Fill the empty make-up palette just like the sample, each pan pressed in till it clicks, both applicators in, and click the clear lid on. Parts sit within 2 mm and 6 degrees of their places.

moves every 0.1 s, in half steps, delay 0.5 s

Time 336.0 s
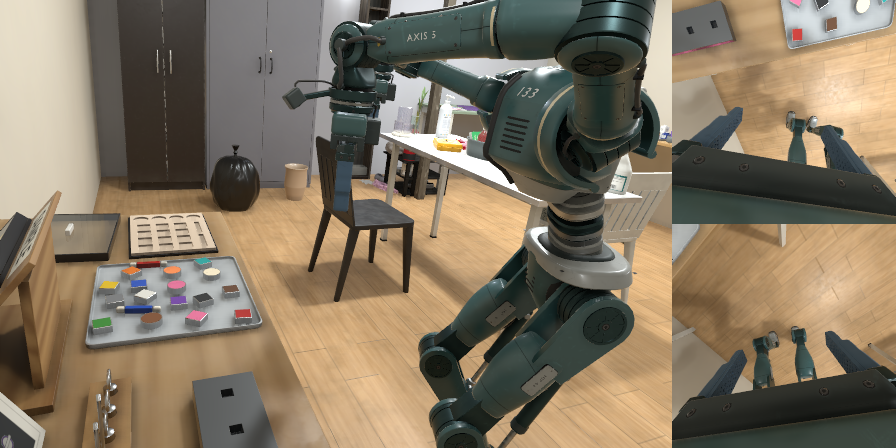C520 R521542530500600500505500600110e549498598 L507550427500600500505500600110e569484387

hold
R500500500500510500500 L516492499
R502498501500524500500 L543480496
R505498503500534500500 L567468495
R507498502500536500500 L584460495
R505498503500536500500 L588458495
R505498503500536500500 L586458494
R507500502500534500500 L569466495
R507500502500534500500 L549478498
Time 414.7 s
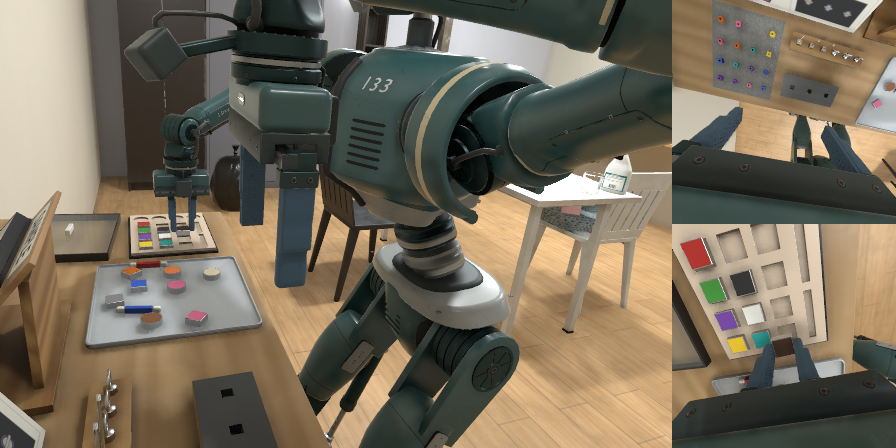C520 R419598502501600499592500539026e462519559 L490536340500600500463500593110e560489316

R479514527
R491514511
R497510503
hold
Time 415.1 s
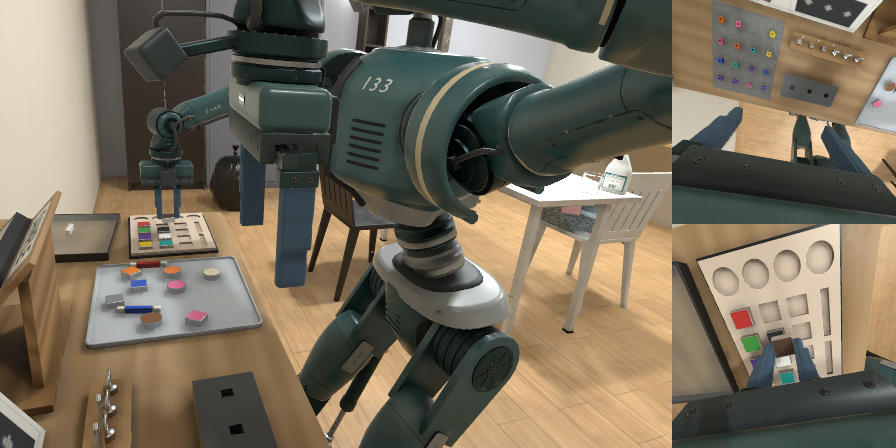C520 R406598519501600499592500539026e464519560 L490536340500600500463500593110e560489316

hold
hold
hold
hold
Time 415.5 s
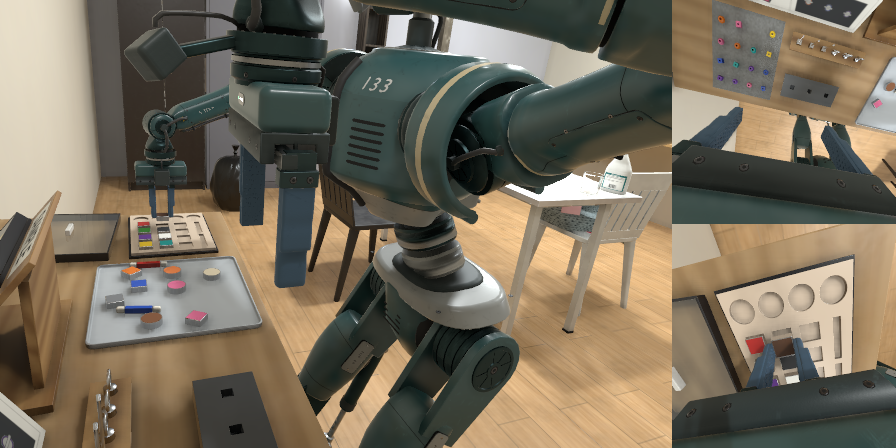C520 R402601524500600500592500539026e462520559 L490536340500600500463500593110e560489316

R502506499e496496499
R502512499e493496498
R500514500e493498498
R500512500
R500510500
R502510499
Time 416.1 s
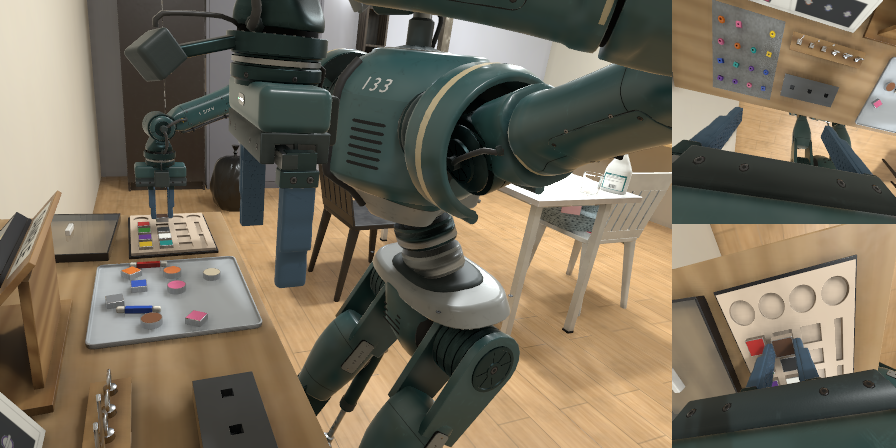C520 R402601524500600500592500539026e462519559 L490536340500600500463500593110e560489316

R500512500
R500516500
R500518500
R500526500
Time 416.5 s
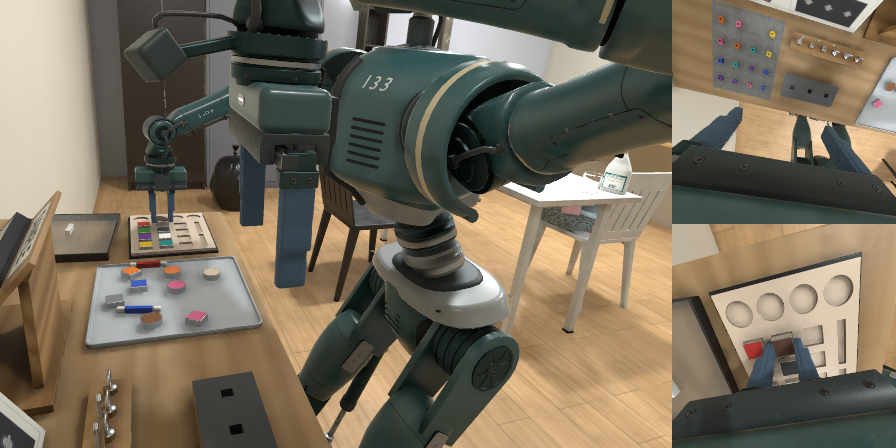C520 R402604524500600500592500539026e461519559 L490536340500600500463500593110e560489316

R502526499
hold
R502524501499502498500
hold
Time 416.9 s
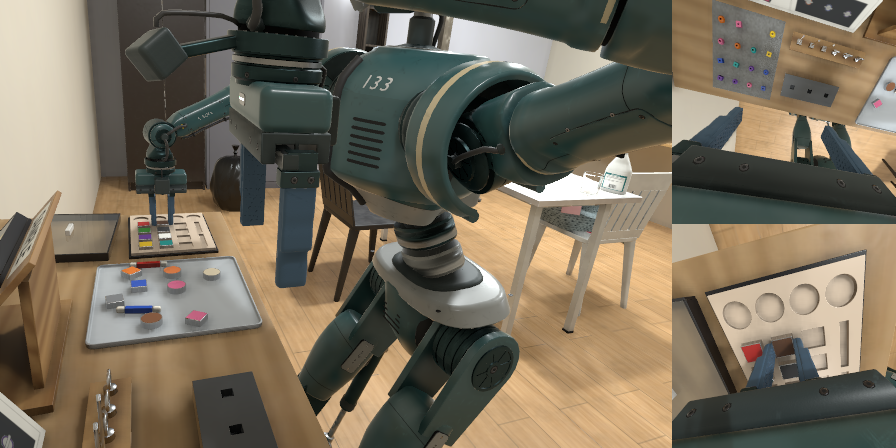C520 R402606524500600500592500539026e461519558 L490536340500600500463500593110e560489316

hold
R502514499
R502504499499502498510
R502502499499502498506
hold
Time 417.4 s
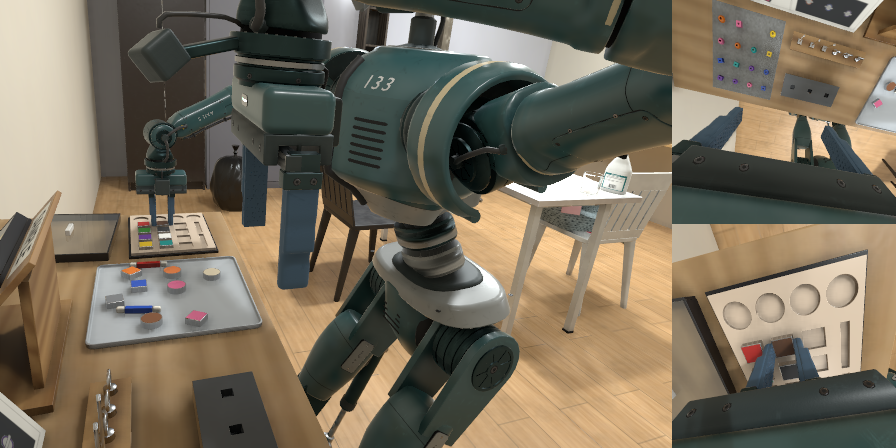C520 R402606524499600500592501539026e460519558 L491536340500600500463500593110e560489316

R500498500500500500500
R500496500
R500488500
R501478496500502500506
R513470473500506500500
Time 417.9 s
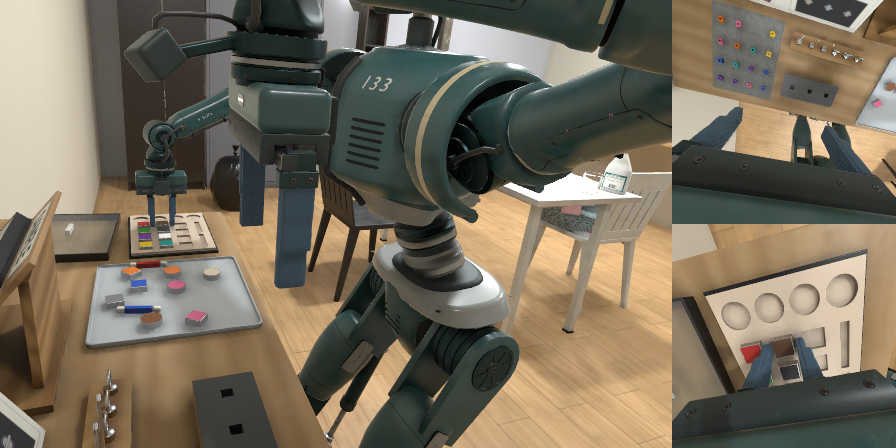C520 R402606524500600500592500538032e461519558 L490536340500600500463500593110e560489316

R526472447500510500500
R537482425500512500500
R544494408500514500500
R547500403500516500500
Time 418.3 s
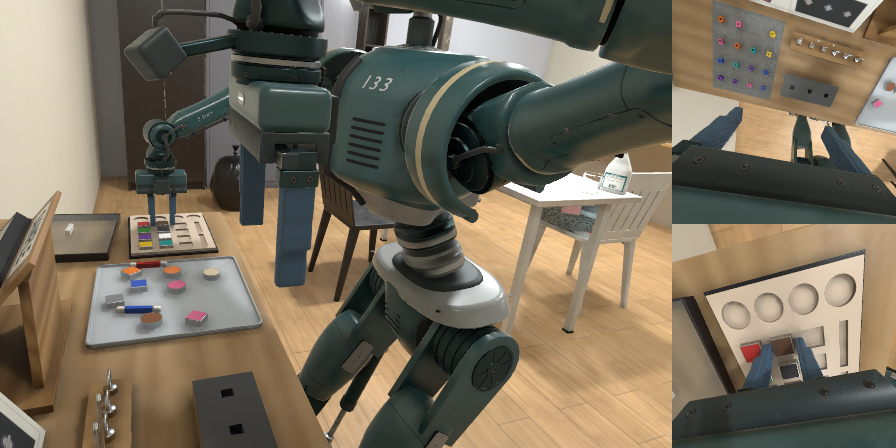C520 R402604524500600500592500538032e461519559 L490536340500600500463500593110e560489316

R547500403499516498500e459494472
R547500403499516498500e450492464
R547500403500516500500e448494457
R549500403500516500500e446498451
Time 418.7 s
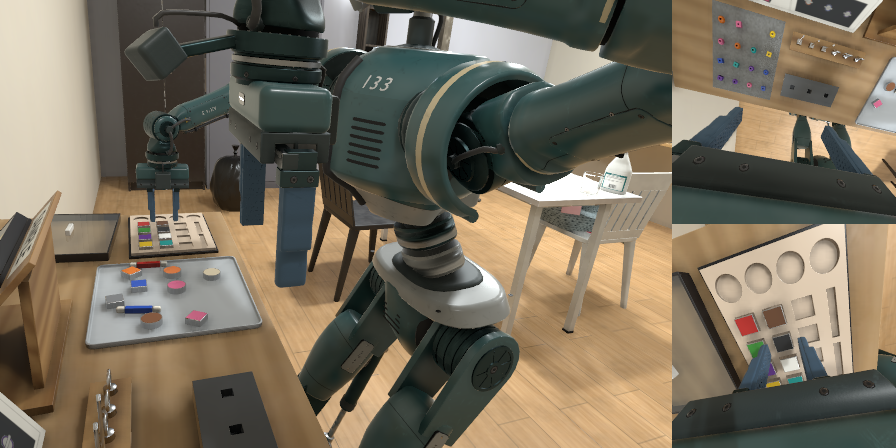C520 R408599511500600500595500531038e460519558 L490536340500600500463500593110e560489316

R547500403499518498500e442498442
R548500405499518498500
R549500403500516500500
R547500403500516500500
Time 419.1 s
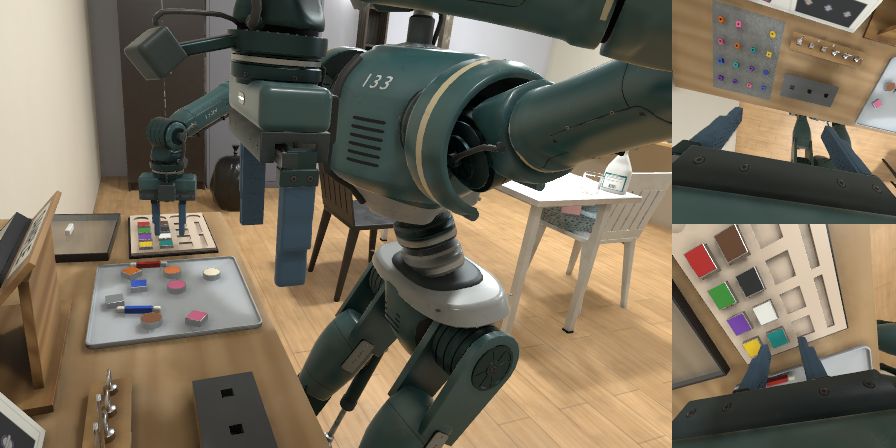C520 R419599489500600500598500519038e450518550 L490536340500600500463500593110e560489316

R547500403498516499500
R545500404498516499500e458506406
R546500406500516500500
R543500411500516500500
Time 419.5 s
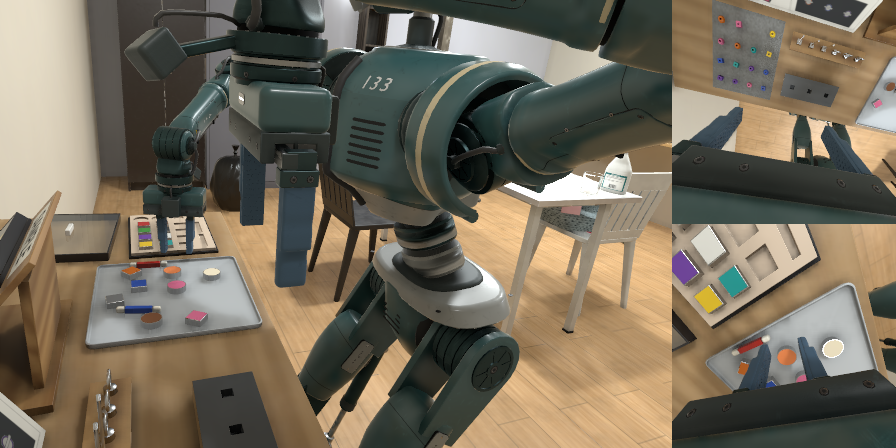C520 R429599468500600500600500506038e437518535 L490536340500600500463500593110e560489316

R540500416500518500500
R534500430500516500500
R526502447498514501500
R517504466498512501500
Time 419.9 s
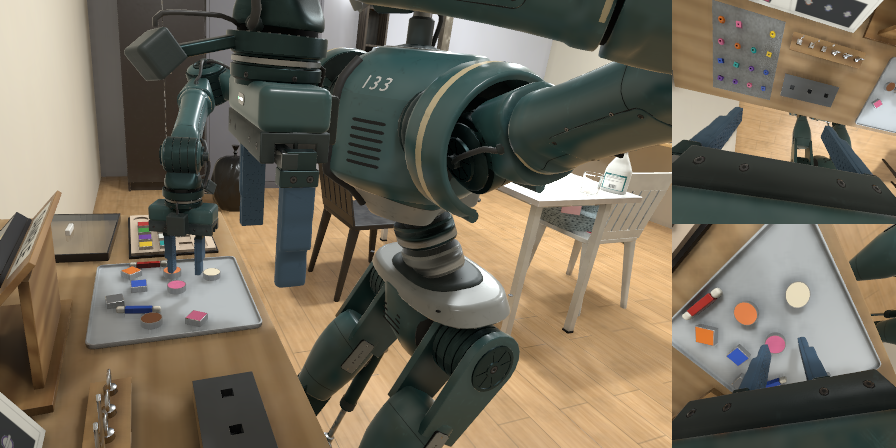C520 R440599446500600500600500494038e428520513 L490536340500600500463500593110e560489316

R508504479
R503504489
hold
hold
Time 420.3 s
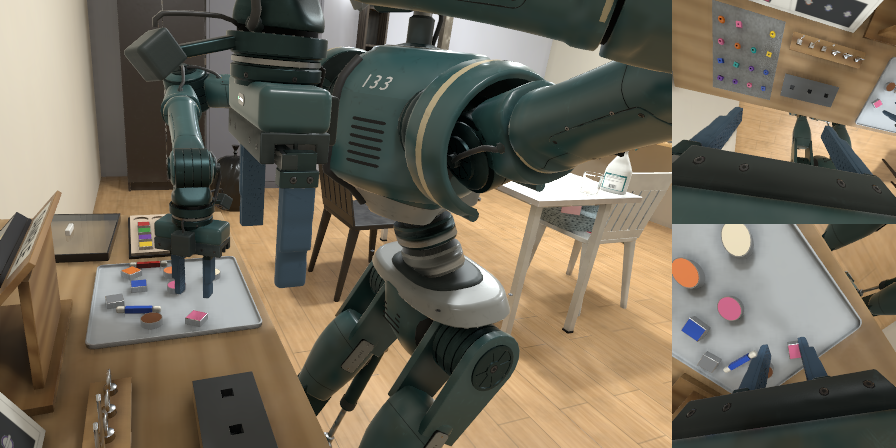C520 R448599429500600500598500482038e425523496 L490536340500600500463500593110e560489316

hold
hold
R500514500500502500500
R499526498500504500500e500508494
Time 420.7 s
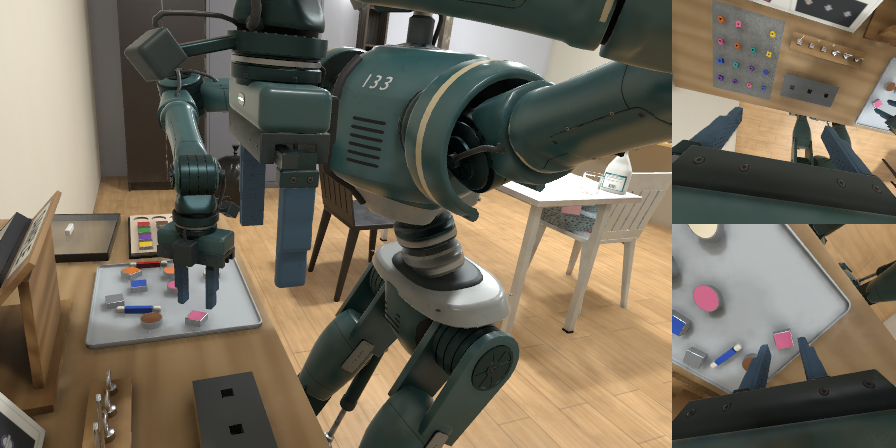C520 R450600425500600500598500478038e425524493 L490536340500600500463500593110e560489316

R499528498
R498520499
R500512500
R500508500
hold
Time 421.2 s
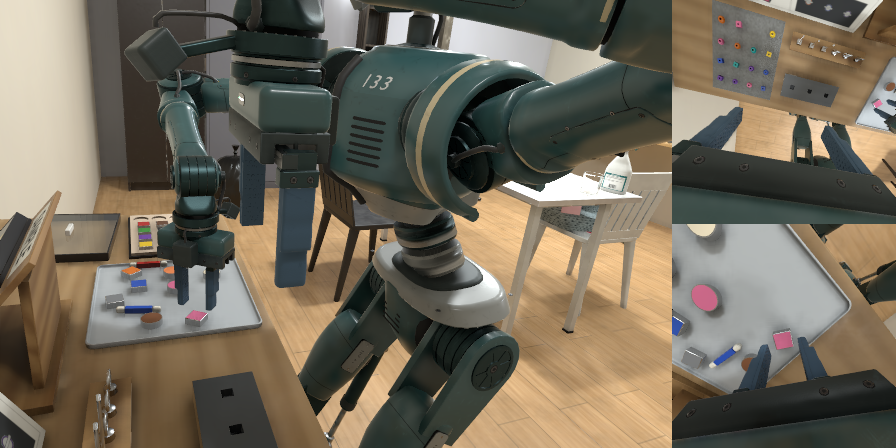C520 R450602425500600500597500477038e426525492 L490536340500600500463500593110e560489316

hold
R500500500500500500479
hold
hold
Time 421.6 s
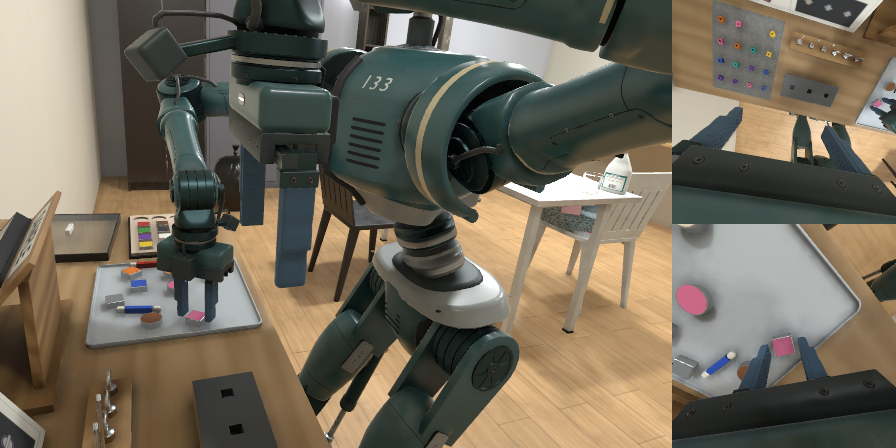C520 R450606425500600500597500477038e426527492 L490536340500600500463500593110e560489316

hold
hold
hold
R500488500
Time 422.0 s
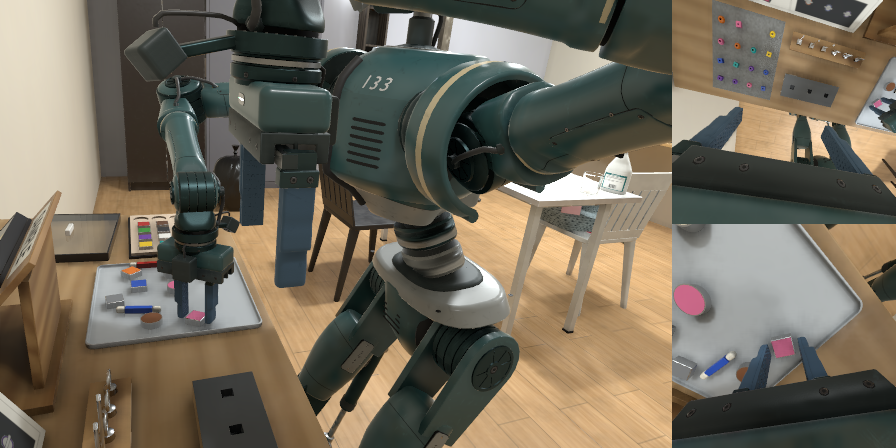C520 R450607425500600500597500477031e426527492 L490536340500600500463500593110e560489316

R499474504
R493460521500494500500
R485456542500488500500
R476470569500482500500
R469488588502480499500
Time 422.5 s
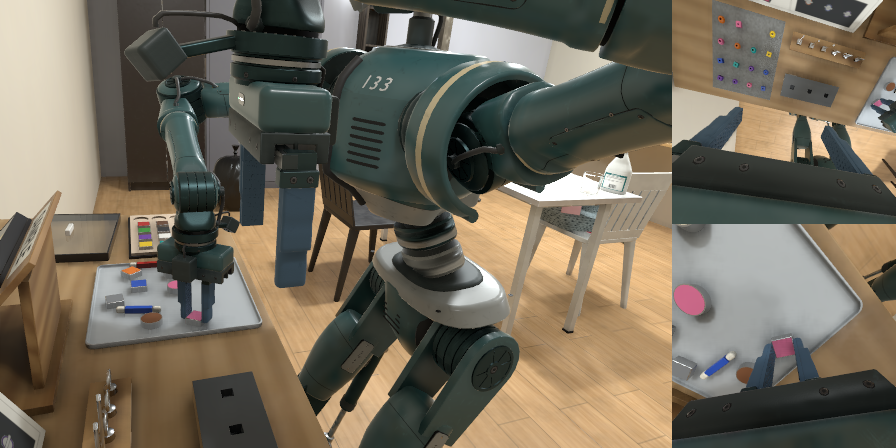C520 R450606425500600500597500477026e426527492 L490536340500600500463500593110e560489316

R466498597502480499500
R466500599500478500500e532484605
R466500597500478500500e540484603
R468500597500480500500e549490598
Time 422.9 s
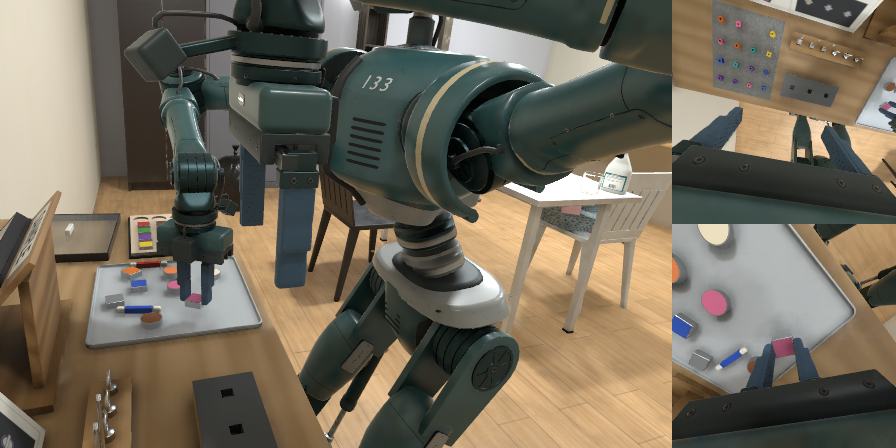C520 R447598431500600499598500483026e426521503 L490536340500600500463500593110e560489316

R468500597502480499500
R466502597502480499500
R465502595500478500500
R467500595500478500500
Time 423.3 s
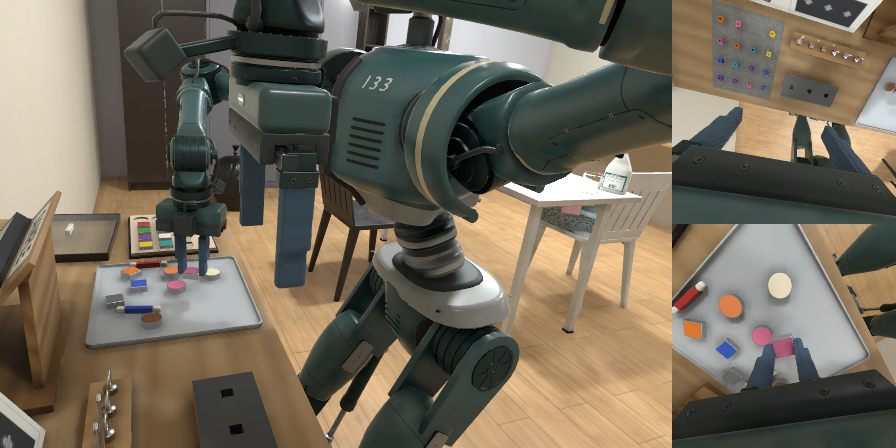C520 R440597453500600499600500499026e433518526 L490536340500600500463500593110e560489316

R470500590500480500500
R471502581501480502500
R475508565501478502500
R483514551502478499500
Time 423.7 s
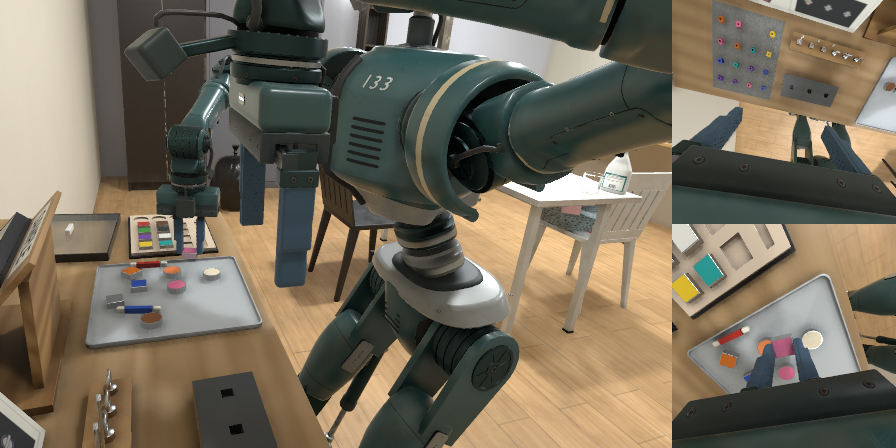C520 R432598474500600500599500514026e446517546 L490536340500600500463500593110e560489316

R490514530502486499500
R495514512500494500500
R497510503
hold
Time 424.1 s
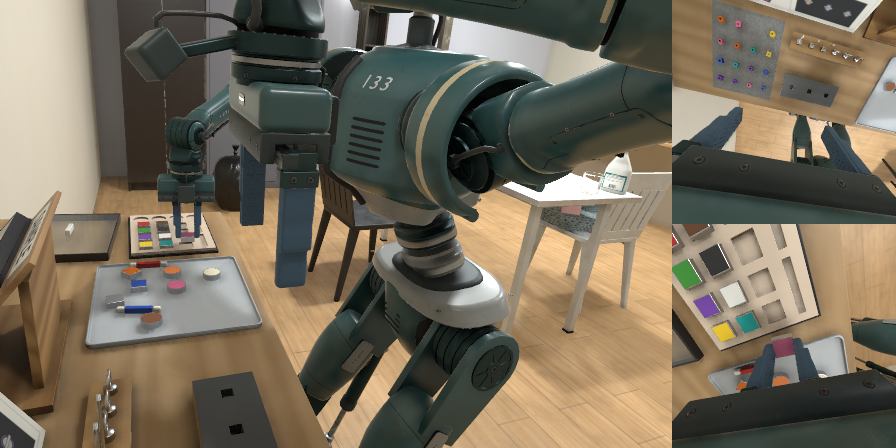C520 R426598493500600499595500530026e459518557 L490536340500600500463500593110e560489316

R500500500
hold
hold
R500506500
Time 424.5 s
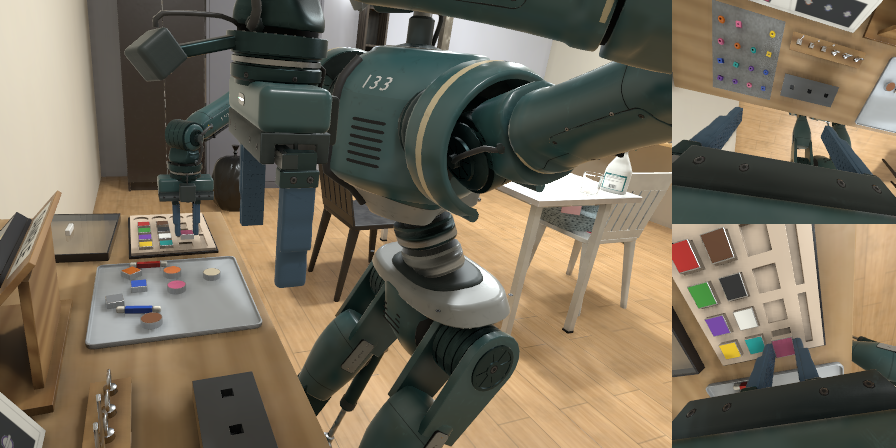C520 R424601499501600500592500538026e461519558 L490536340500600500463500593110e560489316

R499512498
R499514498
R500512500
R500510500
R500510500
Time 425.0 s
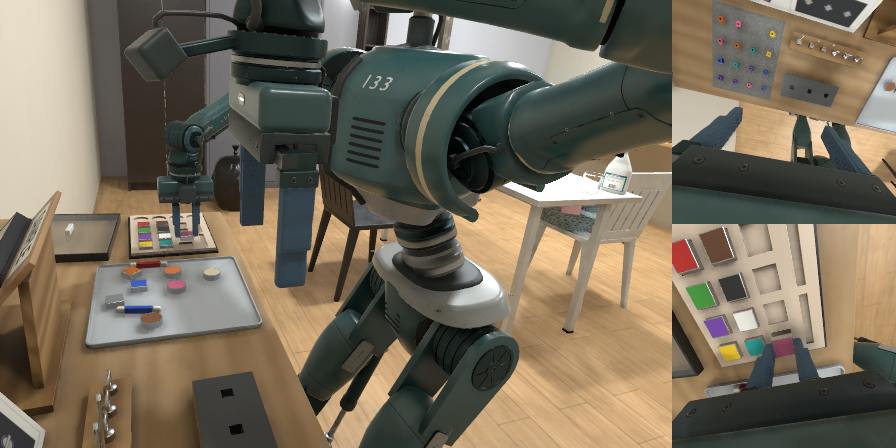C520 R424602499500600500592500538026e461519558 L490536340500600500463500593110e560489316

R500512500
R500514500
R500516500
R500524500
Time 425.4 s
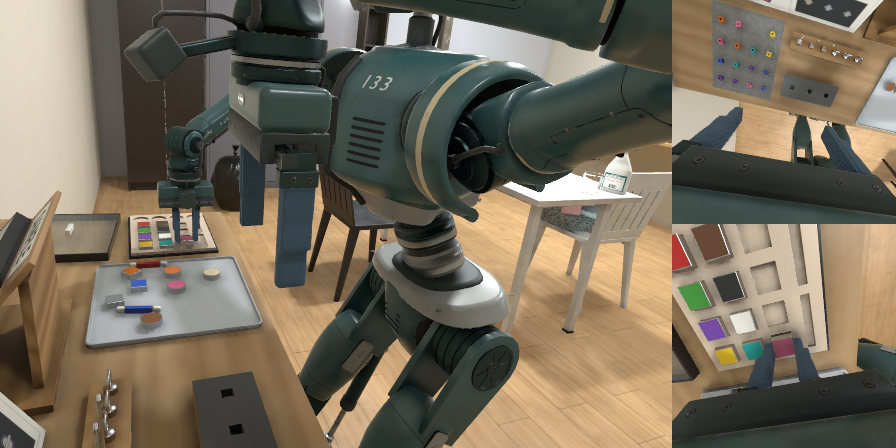C520 R424604499501600500592500538026e460519557 L490536340500600500463500593110e560489316

hold
R502522499
hold
hold
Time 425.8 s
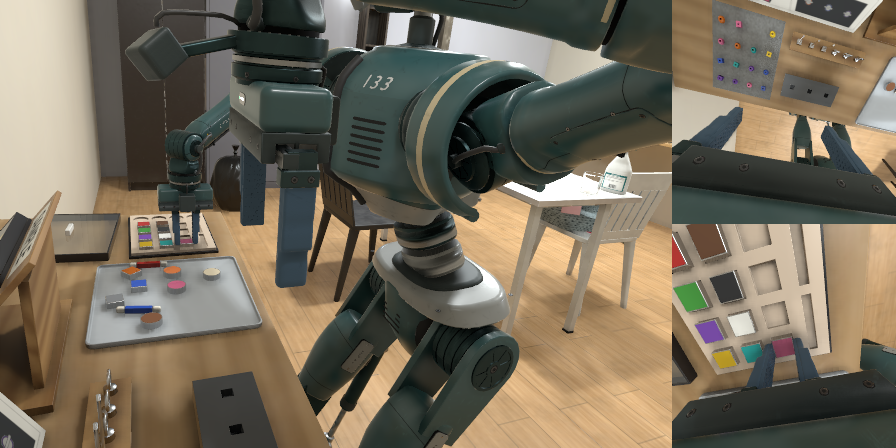C520 R424606499500600500592500538026e459520557 L490536340500600500463500593110e560489316

R502512499
R502502499500500500510
R502500499500500500506
R500496500
R500486500
R499476496500500500506
R495472474500498500500
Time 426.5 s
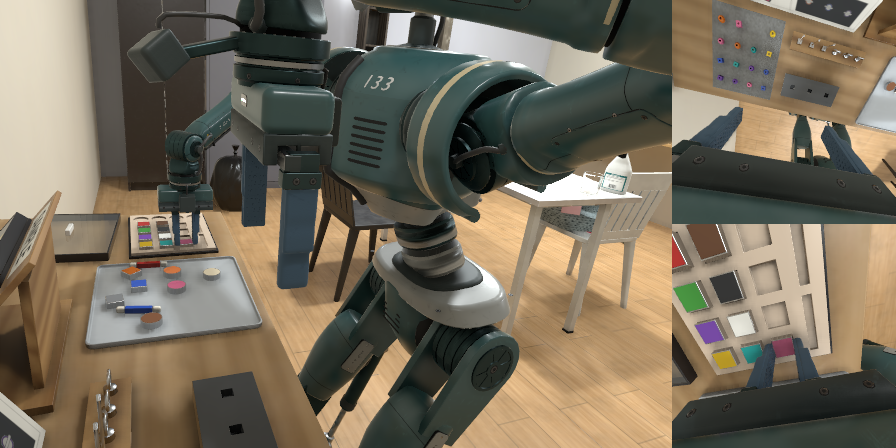C520 R424606499500600500592500538028e459520557 L490536340500600500463500593110e560489316

R491472448500496500500e461488474
R486482423498496501500e439486455
R482494409499496502500e428492439
R482500403499496502500e429494427
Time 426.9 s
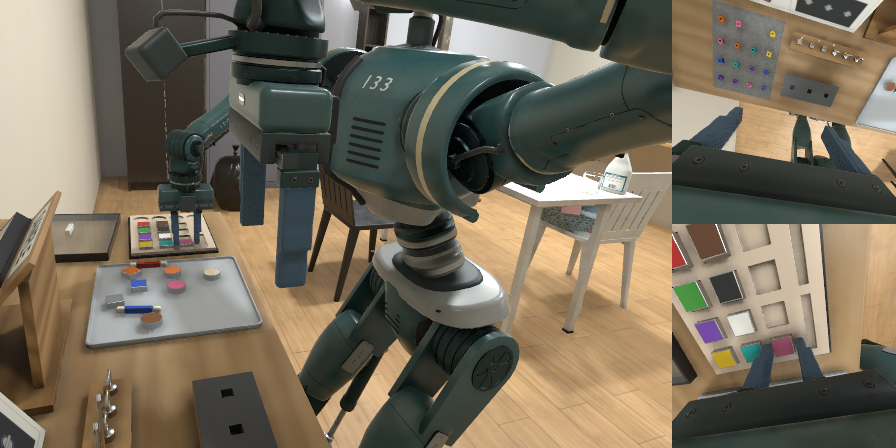C520 R424604499500600500592500538032e460519557 L490536340500600500463500593110e560489316

R482500401499496502500
R482500403499494502500
R484500403
R482500403498496501500
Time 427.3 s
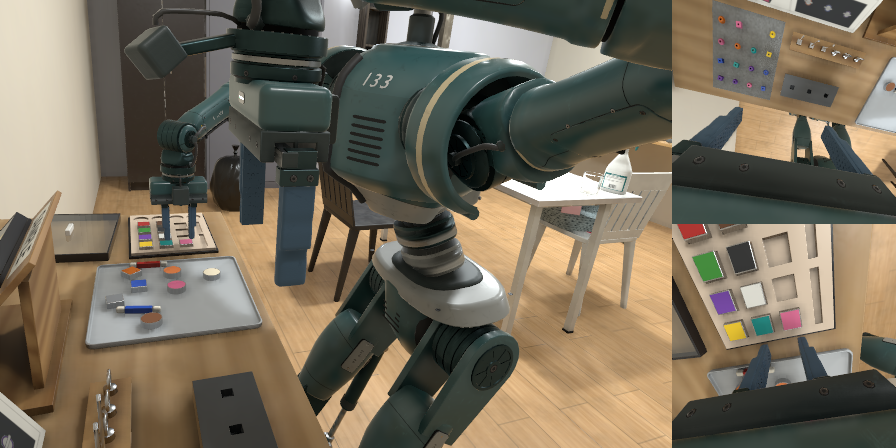C520 R421600486499600499591501541038e448517548 L490536340500600500463500593110e560489316

R481500406499494502500
R485500413499494502500
R487500420499496502500e476502426
R487500435499496502500e483496440
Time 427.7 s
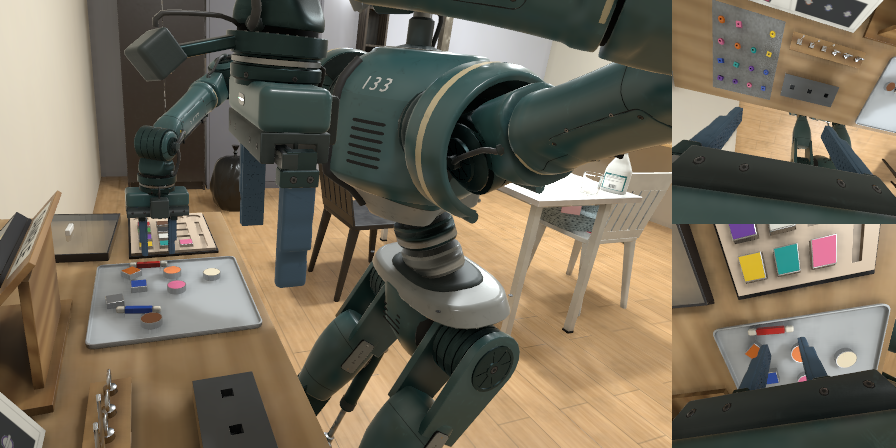C520 R418599464498600499590502544038e434517530 L490536340500600500463500593110e560489316

R490502451499494502500
R493504469
R497504482
R498502492498500501500
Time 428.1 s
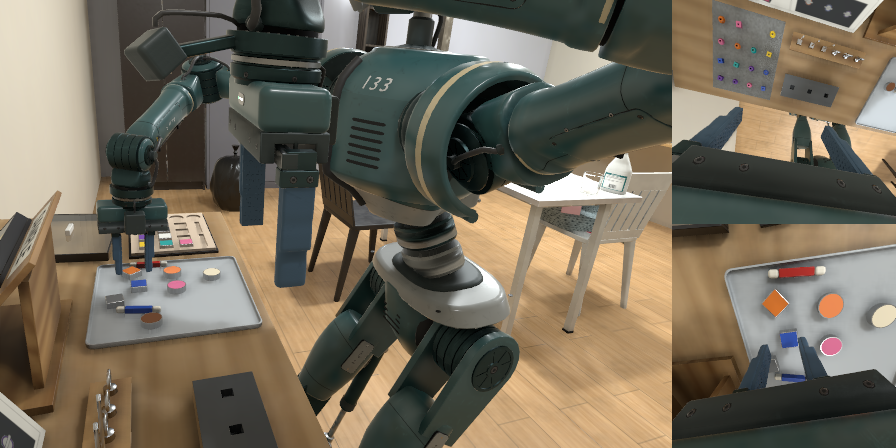C520 R414600444497600498588503547038e427518512 L490536340500600500463500593110e560489316

R499502496
hold
hold
hold
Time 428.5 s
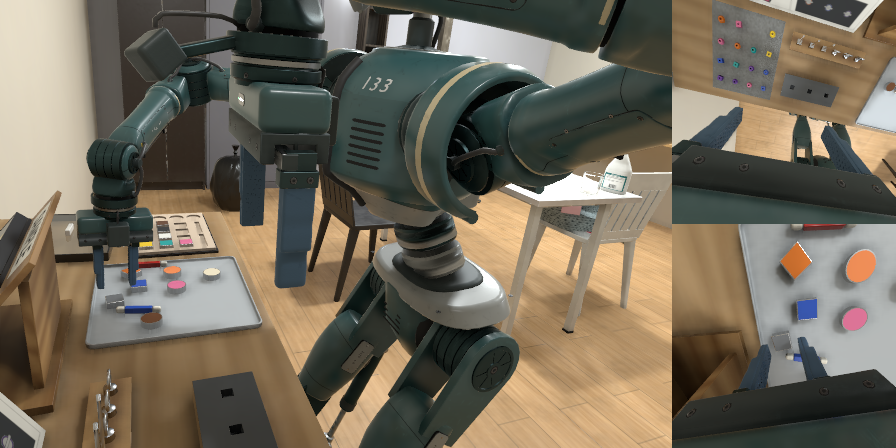C520 R412600434496600498587505550038e426518504 L490536340500600500463500593110e560489316

R500514500
R500528500
R500528500
R500520500
R500514500
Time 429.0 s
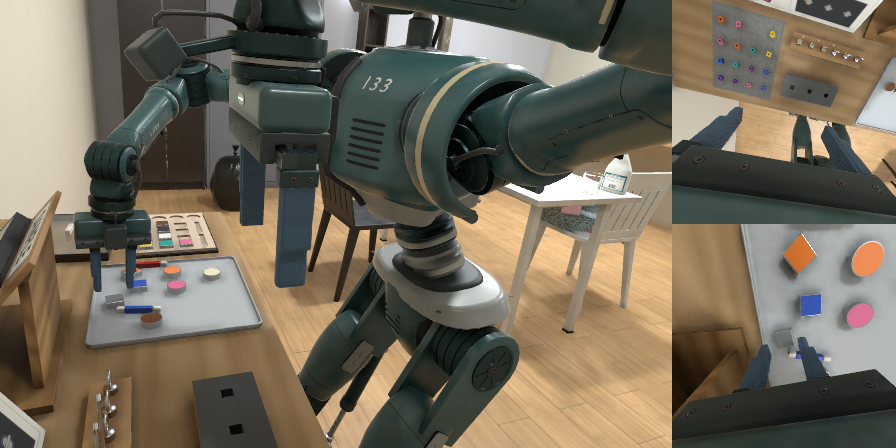C520 R412600434496600497587505550038e426519504 L490536340500600500463500593110e560489316

R500508500
hold
hold
R500500500500500500479
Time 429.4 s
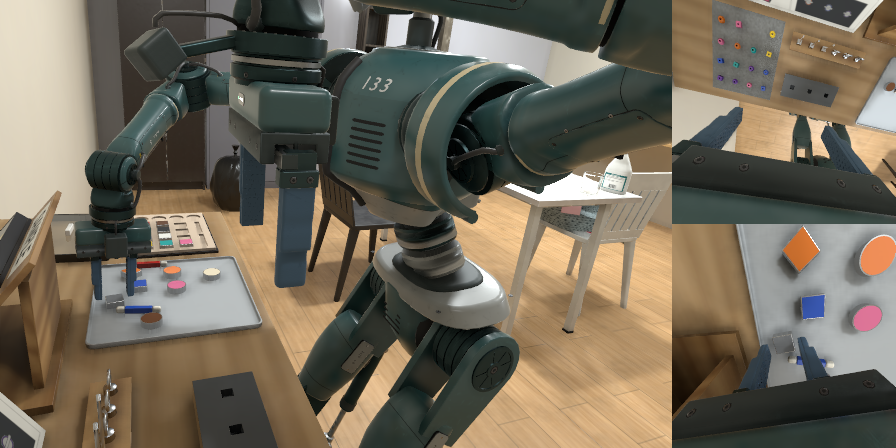C520 R412605433496600497587505550038e426522503 L490536340500600500463500593110e560489316

hold
hold
hold
hold
hold
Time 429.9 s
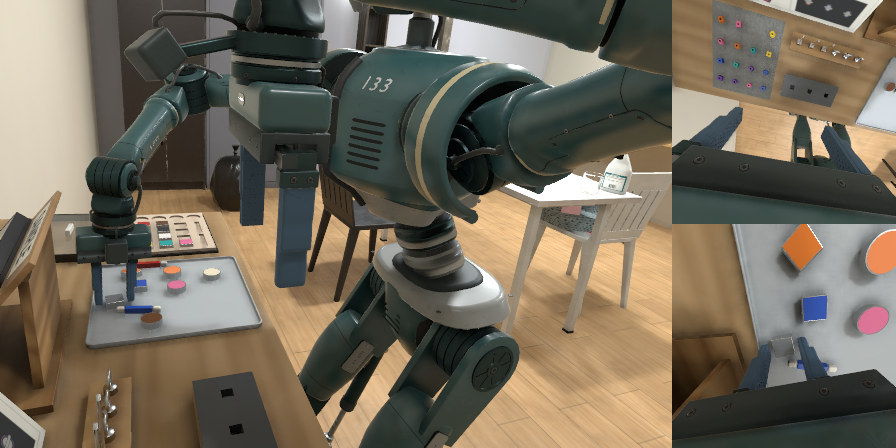C520 R412607433496600497587505550038e426522503 L490536340500600500463500593110e560489316

hold
hold
R500490500
R502476501
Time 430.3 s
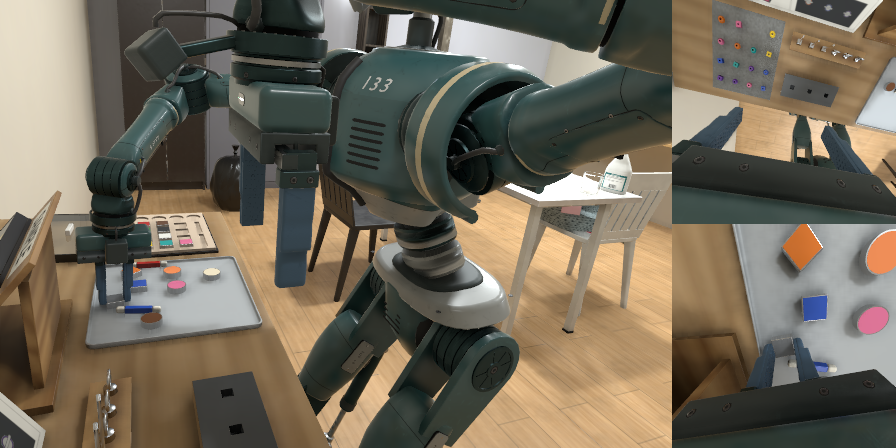C520 R412607433496600497587505550026e426522503 L490536340500600500463500593110e560489316

R519460509
R539452520500502500500
R550466544500504500500
R552488570502504499500
R535500592501504498500
R515502602499504498500
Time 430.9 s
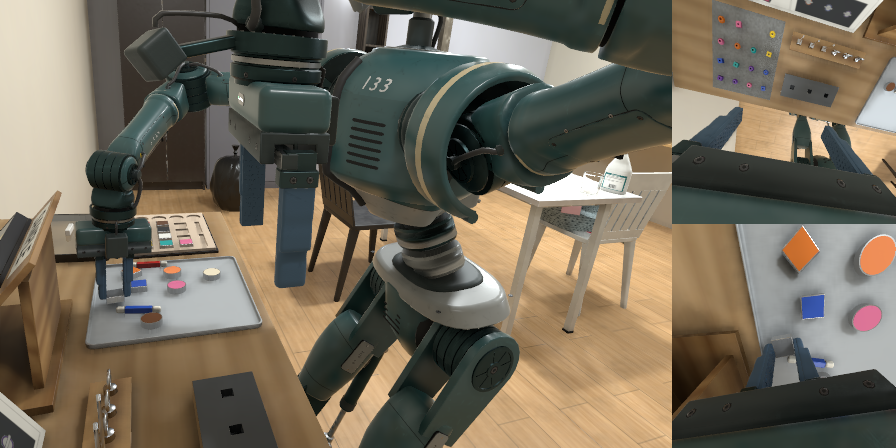C520 R414602434496600497587505550026e426519505 L490536340500600500463500593110e560489316

R502500608500504500500e549494596
R496500607502504499500e556494594
R493502606502504499500e563502590
R491502605500504500500e570504584
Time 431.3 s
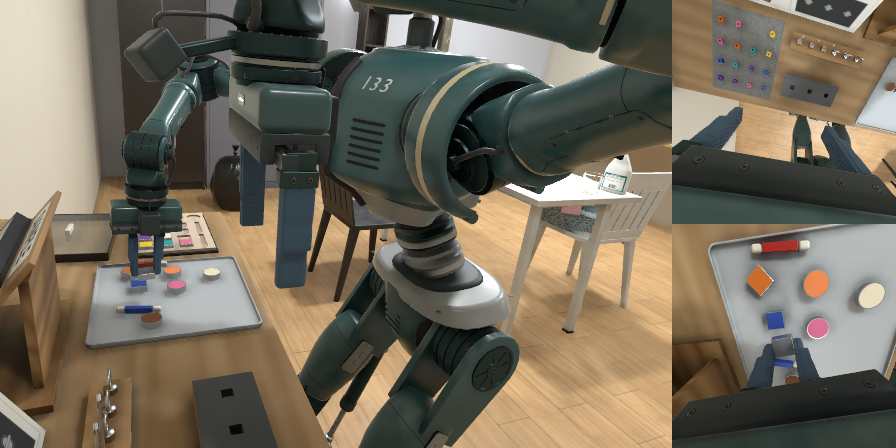C520 R423597448495600497588505547026e430517520 L490536340500600500463500593110e560489316

R489500605500504500500
R491500605502504499500
R491500598502504499500
R491502590500506500500
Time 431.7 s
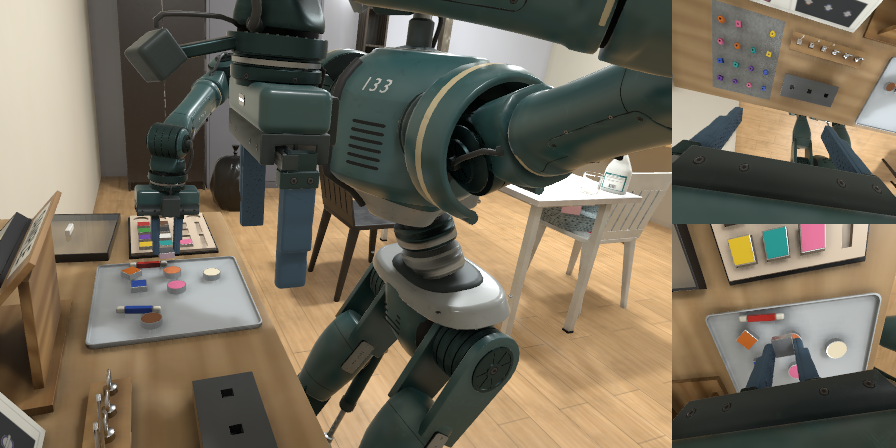C520 R423598472496600497589505544026e442516542 L490536340500600500463500593110e560490316

R492508575
R495512556502504501500
R495514533
R498514515500502500500
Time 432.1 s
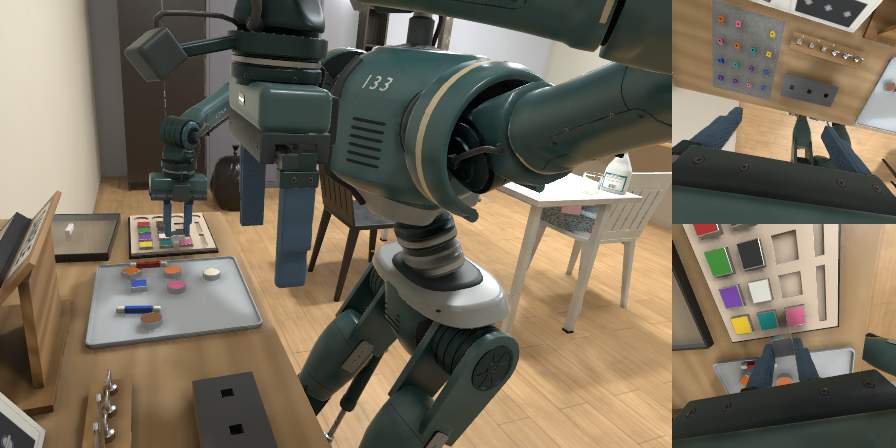C520 R421597495496600497591505542026e459518557 L490536340500600500463500593110e560489316

R500510506
R501504502
hold
hold
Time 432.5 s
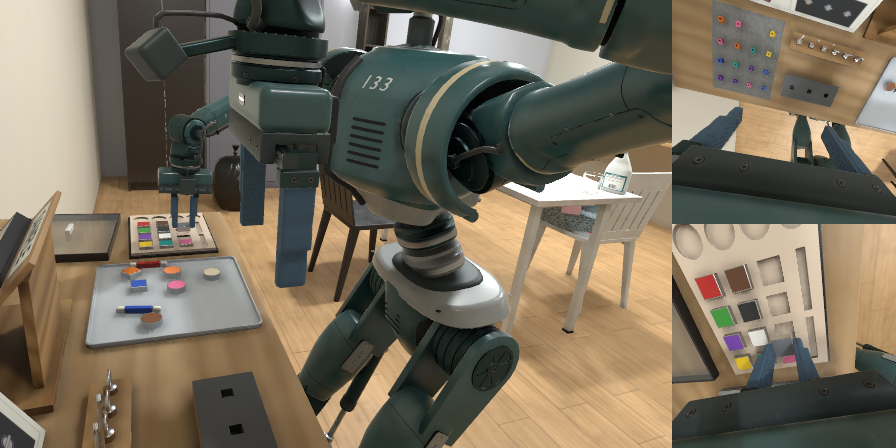C520 R420600508495600498592505539026e468519562 L490536340500600500463500593110e560489316

hold
R499506498
R501514498
R502514499
R500512500
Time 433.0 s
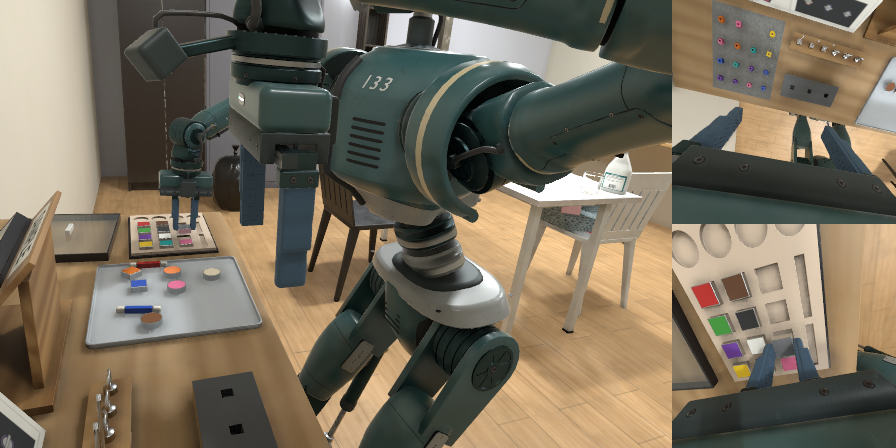C520 R420601509495600498592505538026e468519563 L490536340500600500463500593110e560489316

R500510500
R500510500
R500512500
R500514500
R502522499
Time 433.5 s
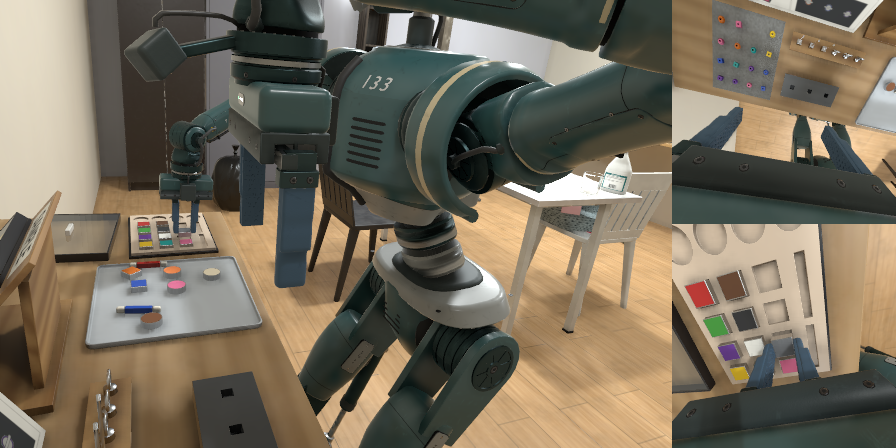C520 R420603508495600498592505538026e467519562 L490536340500600500463500593110e560489316

R502528499
R502522499
hold
hold
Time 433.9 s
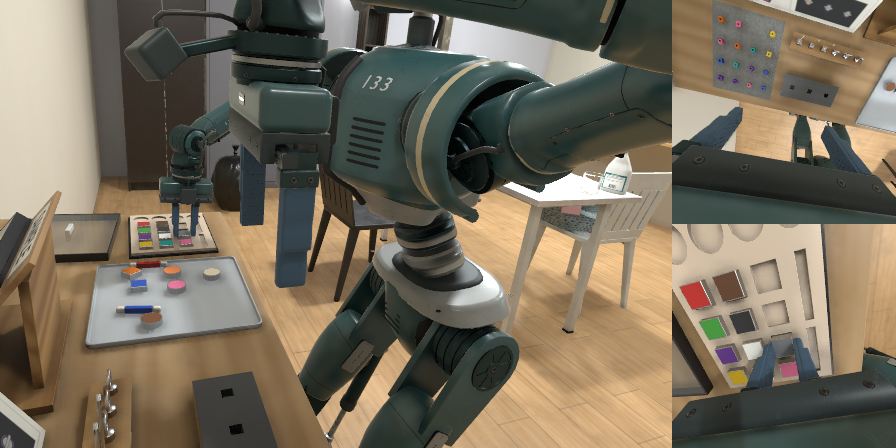C520 R420605508495600498592505539026e467519562 L490536340500600500463500593110e560489316

R502510499
R502502499498500499510
R502500499498500499506
R502498499
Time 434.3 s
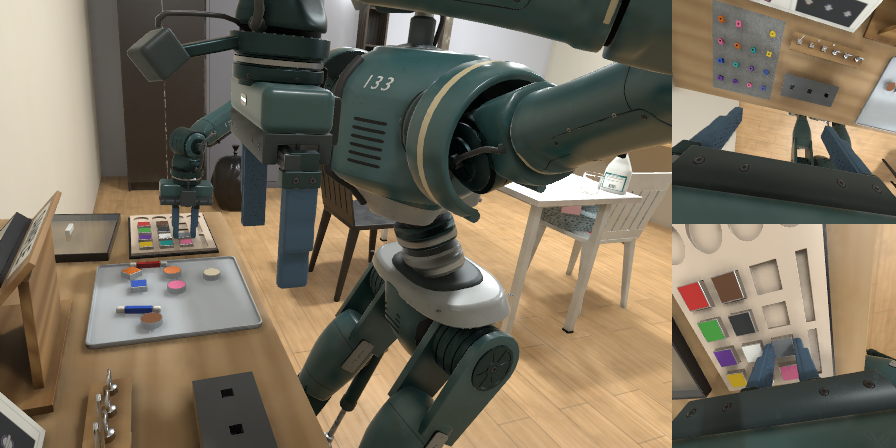C520 R420606509495600499592505539026e466519561 L491536340500600500463500593110e560489316

R499488498
R498478494500498500506
R494470473500490500500
R488470443502480499500
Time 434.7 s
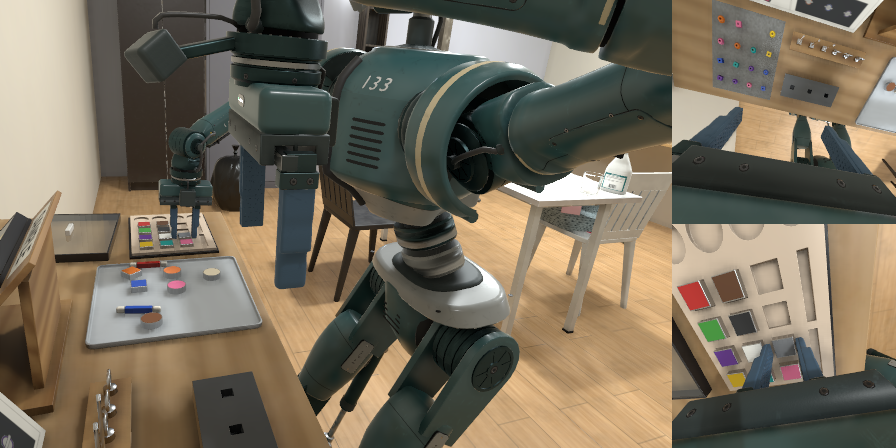C520 R420606509496600498592505539033e466520561 L490536340500600500463500593110e560489316

R481482418501472498500e427488456
R476494403501468498500e413484438 Le500500500
R475500399501466498500e412486425
R475500399501466498500e418490417
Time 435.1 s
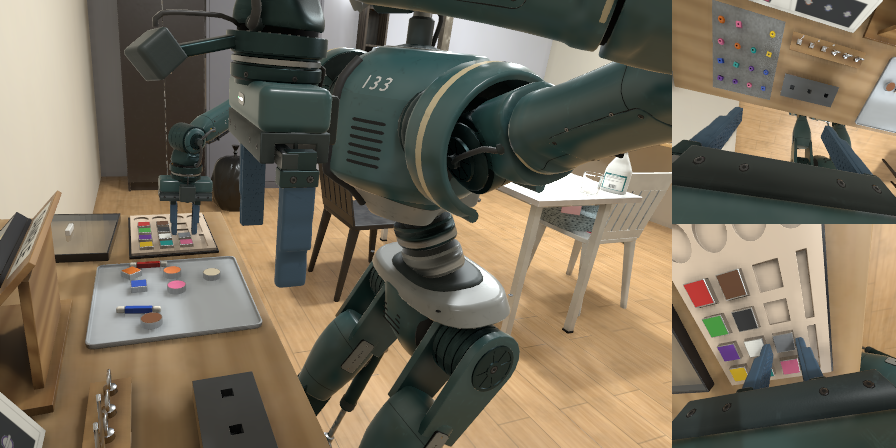C520 R419602506496600498591505541038e466519561 L490536340500600500463500593110e560489316

R478498402501466498500
R481500412502466499500
R483502428500466500500
R486502444499468498500
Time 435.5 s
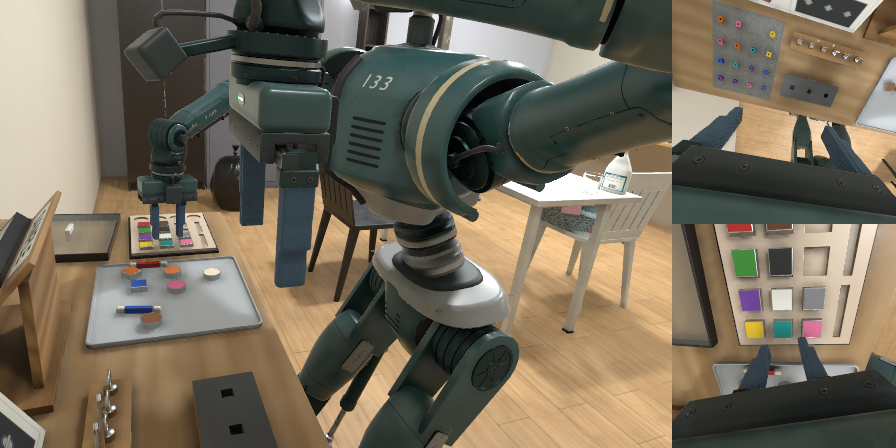C520 R415600486498600498579503562038e448516548 L490536340500600500463500593110e560489316

R491504461500476500500
R496504478500488500500
R497504490500496500500
hold
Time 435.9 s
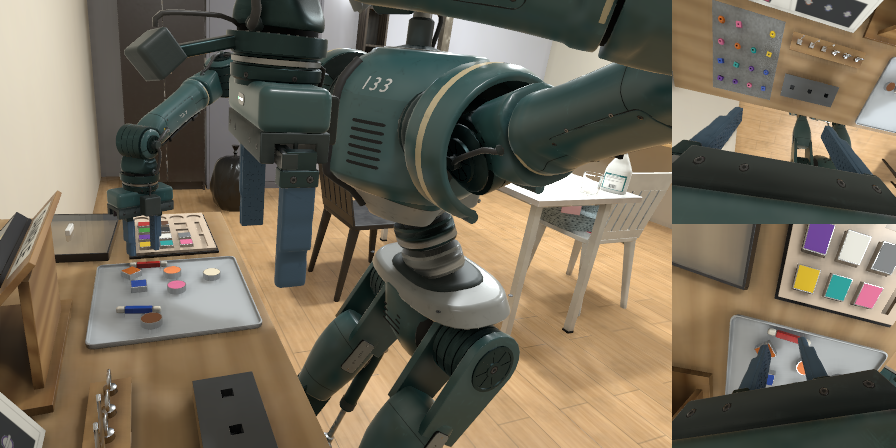C520 R410600466500600500560501580038e435516531 L490536340500600500463500593110e560489316

hold
R500500500
hold
hold
